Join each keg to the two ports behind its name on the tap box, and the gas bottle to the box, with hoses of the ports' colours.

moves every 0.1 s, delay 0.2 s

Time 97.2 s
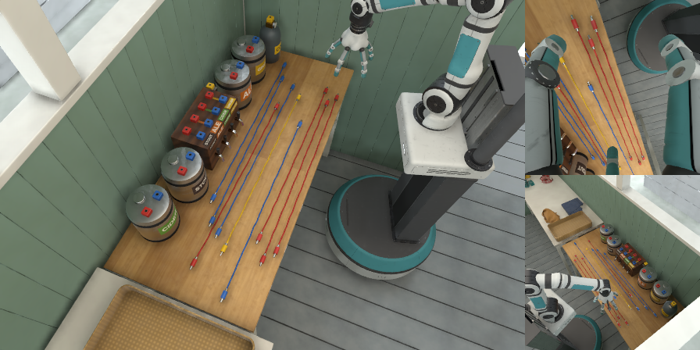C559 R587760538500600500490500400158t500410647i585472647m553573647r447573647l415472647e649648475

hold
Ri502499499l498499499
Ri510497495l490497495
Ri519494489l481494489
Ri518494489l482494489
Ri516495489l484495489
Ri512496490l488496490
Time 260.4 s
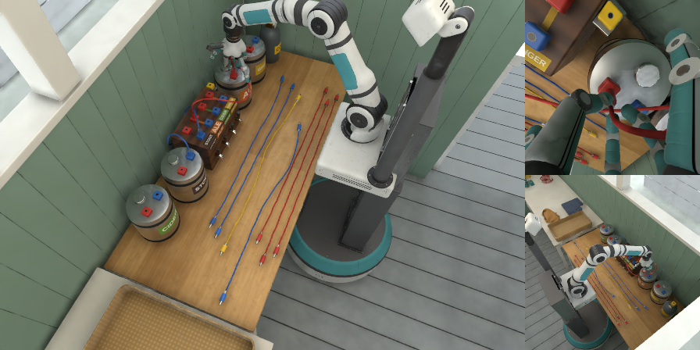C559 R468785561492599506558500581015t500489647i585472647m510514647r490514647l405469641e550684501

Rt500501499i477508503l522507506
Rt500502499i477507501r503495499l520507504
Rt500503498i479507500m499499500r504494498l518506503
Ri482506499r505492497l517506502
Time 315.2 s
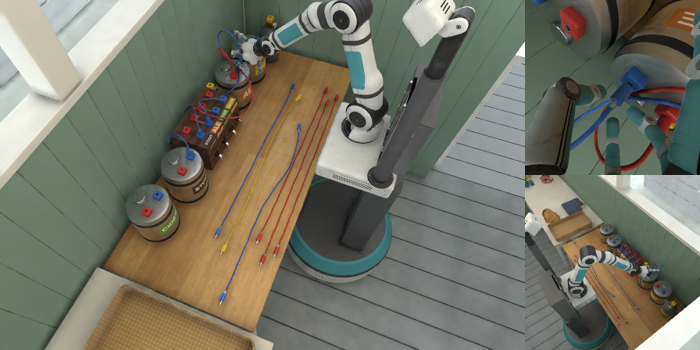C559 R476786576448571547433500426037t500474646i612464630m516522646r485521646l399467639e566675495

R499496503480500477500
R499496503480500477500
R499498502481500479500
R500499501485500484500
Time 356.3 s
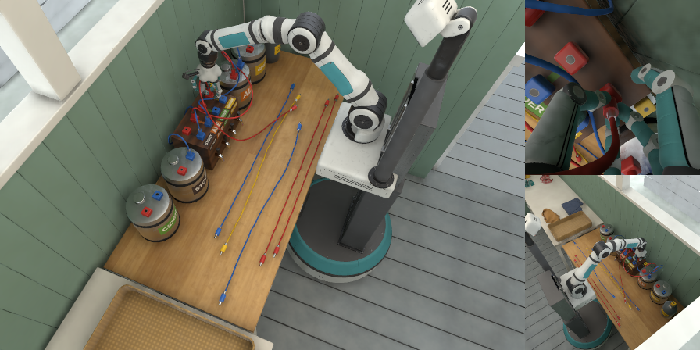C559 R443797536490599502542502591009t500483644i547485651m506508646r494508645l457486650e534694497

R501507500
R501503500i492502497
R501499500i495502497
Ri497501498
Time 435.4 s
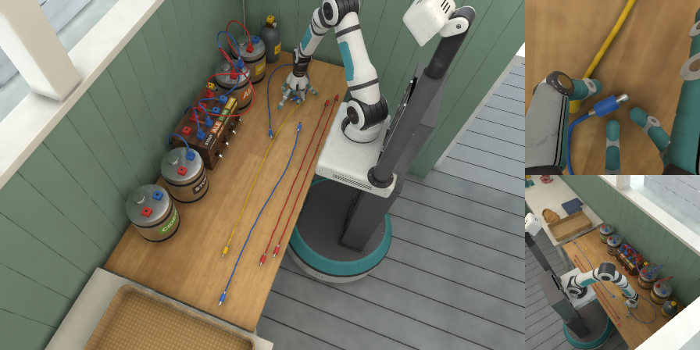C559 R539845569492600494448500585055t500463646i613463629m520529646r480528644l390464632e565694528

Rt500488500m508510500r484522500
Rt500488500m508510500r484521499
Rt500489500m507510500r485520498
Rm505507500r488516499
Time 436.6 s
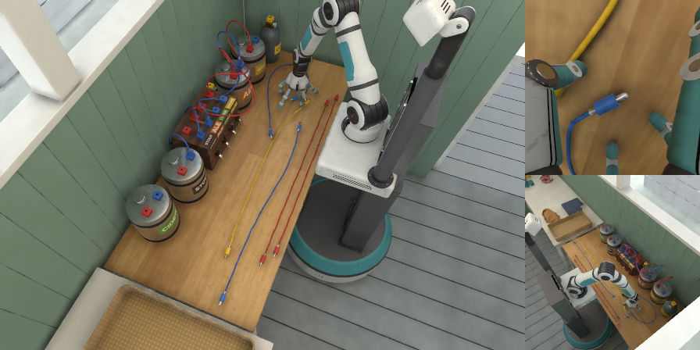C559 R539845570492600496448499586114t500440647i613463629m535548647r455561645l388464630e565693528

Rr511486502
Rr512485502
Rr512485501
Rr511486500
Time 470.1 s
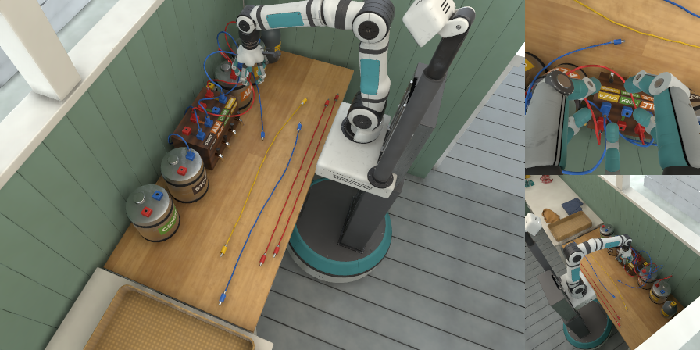C559 R496763517501600500406501466057t500464647i535489647m522529647r479529646l465488646e582667476

R525567498500526498500
R504573504500516499500
R488574507500507500500
R480571507500501500500
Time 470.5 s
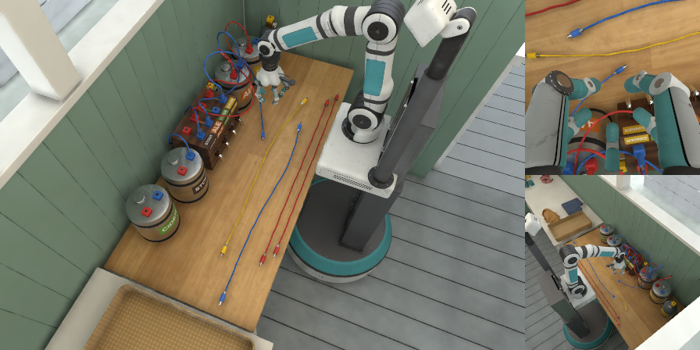C559 R508790515504600498400504504057t500464647i535489647m522529647r479529646l465488646e579668478

R478565504500497500500
R484554502501496501500
R492541501501497501500
R499524500
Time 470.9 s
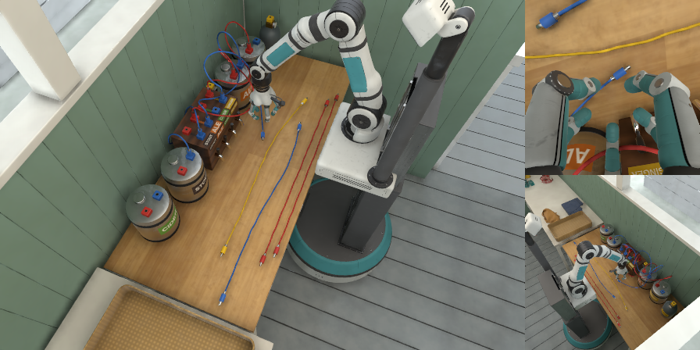C559 R500818517505600498400505503057t500464647i535489647m522529647r479529646l465489646e556677489

R501509500
R501501501
R500499501
Ri506498502l494498502
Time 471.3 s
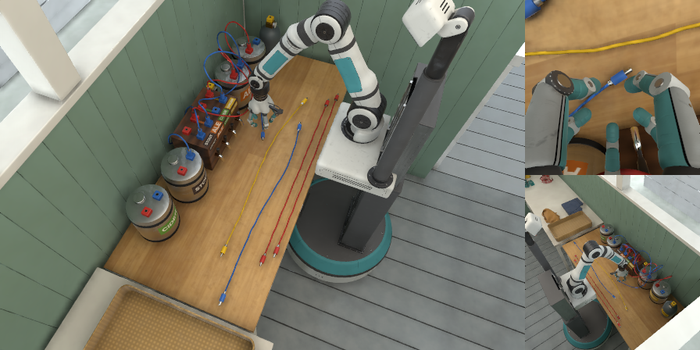C559 R500824517504600498400504502057t500464647i535489647m522529647r479529646l465489646e551680491

R501508498498500501500t500504500i570477489m498497500r502497500l430477489
R501522495494500503500t500508500i577475482m496494500r504494500l423475482
R501533495493500504500t500510500m494492500r506492500
R501536496495500503500t500510500m493491500r507491500
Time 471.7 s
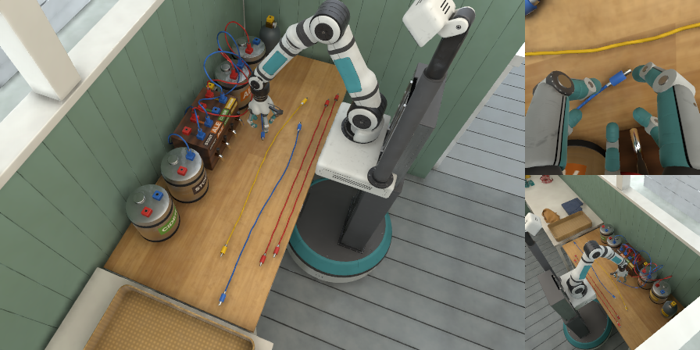C559 R499829515503600494400503502051t500467647i586472647m520527647r480527647l414472646e549682493

R502533497497500502500t500510496i506498495m494492497r506492497l493498495
R502529499t500501500i503499497m499499500r500499500l497499498
R501519500t500501500m499499500r501499500
R501508500t500506498i500500499m496495498r504495498l501500500
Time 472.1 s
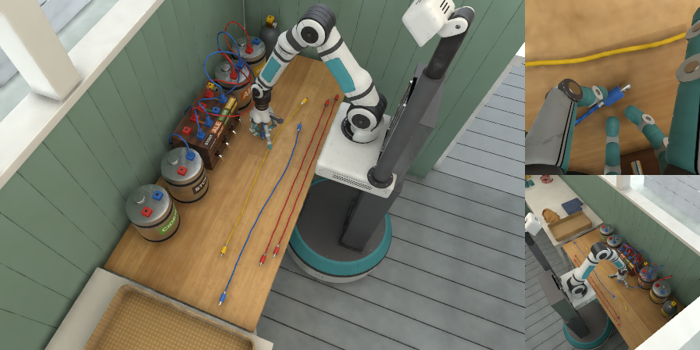C559 R499842514500599489400500502030t500478645i612464630m514519646r486519645l388463630e542688498

Rt500521488i498501502m488484490r511485490l503501503
Rt500529480i495502504m484477483r516478484l506502505
Rt500518488i494502505m489485489r511485490l507502505
Rt500511494i491503507m495491495r506490495l507502506
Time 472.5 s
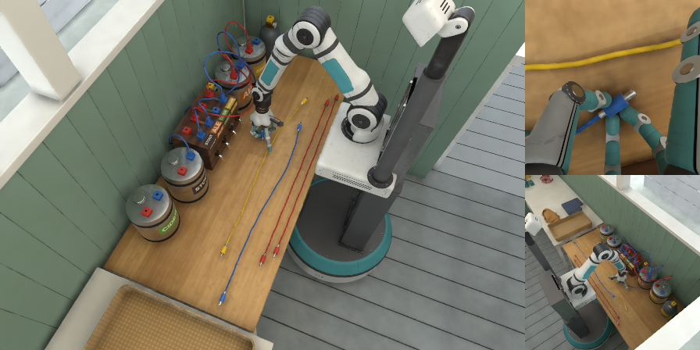C559 R499845514500599489400500502015t500485642i609465633m509513643r491514643l391464633e539691500

Rt500505498i491503506m499496499r502494498l506502505
R500498500t500501500i495501503m502500501r499497500l506502504
Rt500501500i499500500m502501501r498498500l506502504
Rt500499500i504499497m503502501r497500500
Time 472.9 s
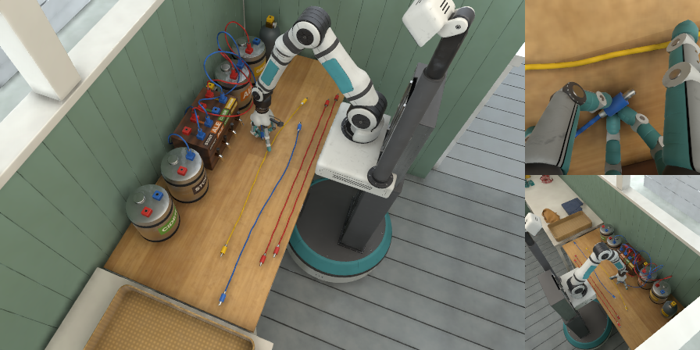C559 R499845514500599489400500502016t500484643i595469643m509513643r491514644l397466638e539691500

Rt500499501i506498496m503501502r498500501l505502503
Rt500499501i508497494m503501502l504502502
Rt500502500i510497493m498498500r501498500l501501501
Rt500514492i510497493m491489493r509490493
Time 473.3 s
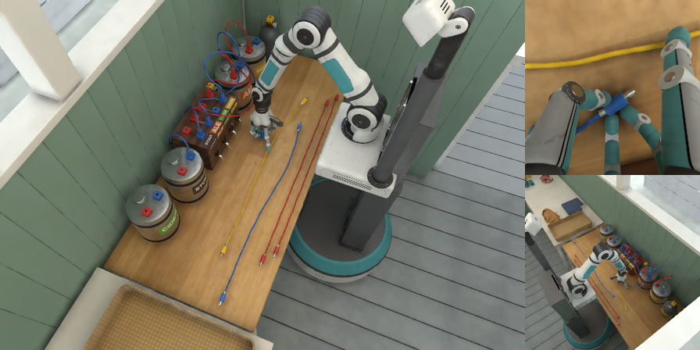C559 R499845514500599490400500502020t500482644i595469643m512515645r489514645l401468640e539691500

Rt500526481i508498494m484480483r515481484l502501501
R501500500t500529477i504499497m484477480r517477480
Ri501500499m485479481l504501502
Ri500499500m485479482l507502504
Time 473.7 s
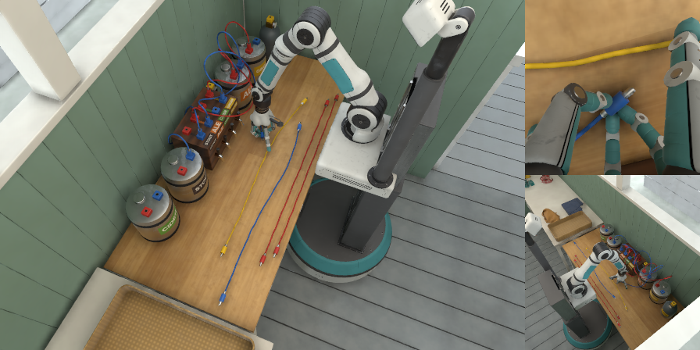C559 R499845514500599490400500502013t500486643i601467639m508512643r492512644l400468640e539691499

Ri501499499r514477481
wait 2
Rt500520486i501500499m489484488r510483487l504502503
Rt500506497m497495497r503495497l501500501
Rt500499500i502499499m500501500r500501500l499500500
Ri503499498
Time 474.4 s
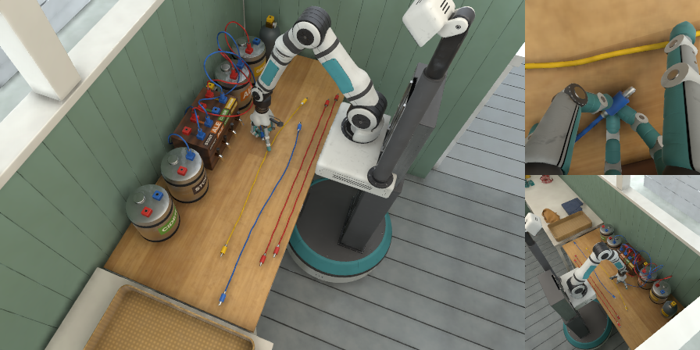C559 R499845514500600490400500502012t500487642i596468642m509512643r492512644l402468641e539691499

Rt500500499m500500499r500500499l499500499
Rt500500499m500500499r500500499l499500499
Rt500499499m501501499r499501499
Rm501501500l501500500
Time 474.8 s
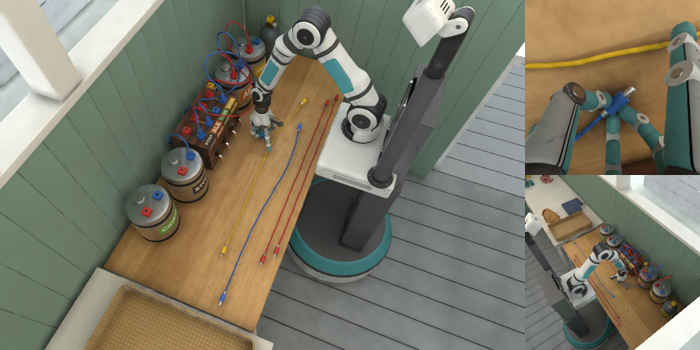C559 R499845514500599490400500502017t500484643i598468641m510513644r491514644l401468640e539691499

hold
Rl502500501
hold
hold
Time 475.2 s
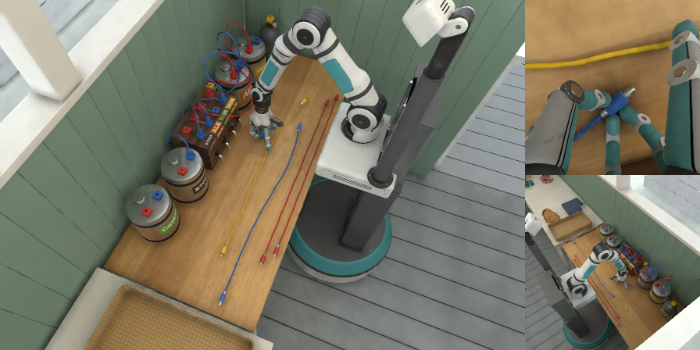C559 R499845514500599490400500502019t500483642i598468641m510514643r490515643l401468639e539691499

R501500498499492500500l502501502
R501500496499485500500
R501500497500489501500t500501500l503502502
R501499499500496501500l503502502
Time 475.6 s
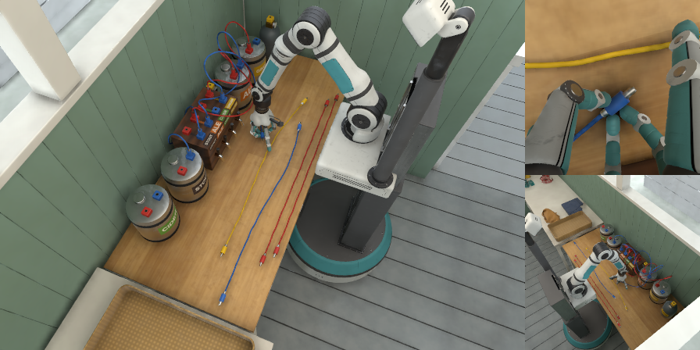C559 R499845514500599490400500498019t500483642i598468641m510514643r490515643l401467639e539691499

Rl504503502
hold
R500500500
hold
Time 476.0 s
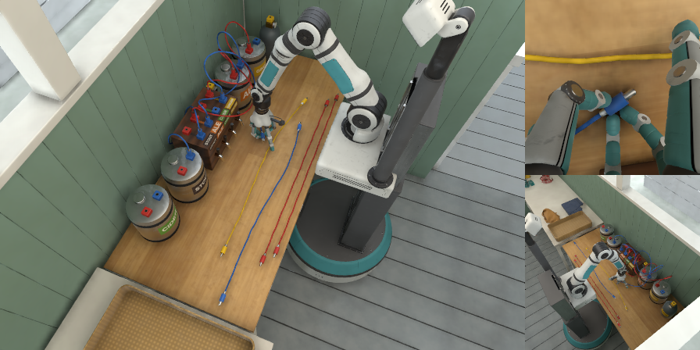C559 R499845513501600490401500488019t500484642i598468641m510515644r490515643l402467640e539691499

Rt500492504i514496488m502502503r497502503l486496489
R501500500m501501503r498501503l485495489
Rm500500502
Ri506498495m498497500r501498501
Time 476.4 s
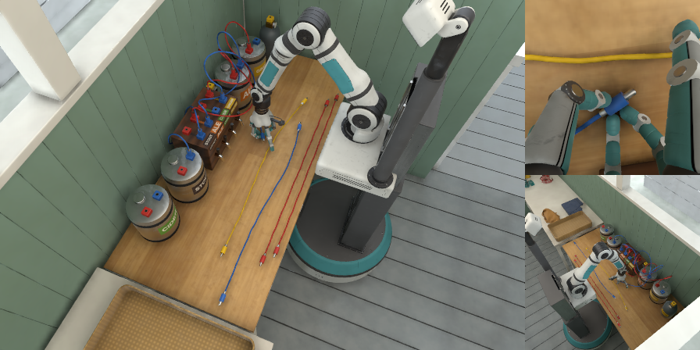C559 R499845513501600490401500488020t500483643i600467639m511515644r490515644l401468639e538691499

Rm497496500r502498501l499500499
Rr502497501
Rm497497500r502497500
Rm497496500r502496500
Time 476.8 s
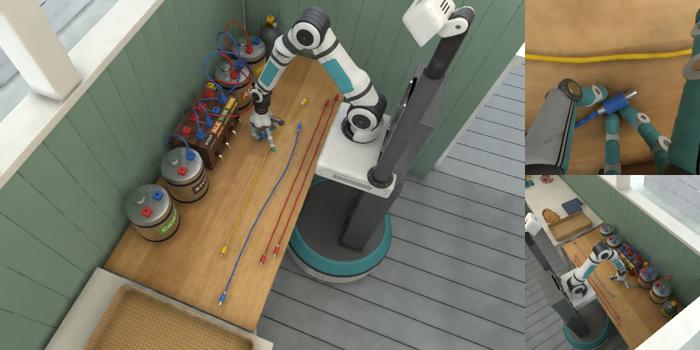C559 R499845513501599490401499488024t500476646i613463629m510514646r489515646l387463629e538691499

Rm497496500r503496500
Rm497496500
Rm497495499r502497500
Rm496495500r503497500
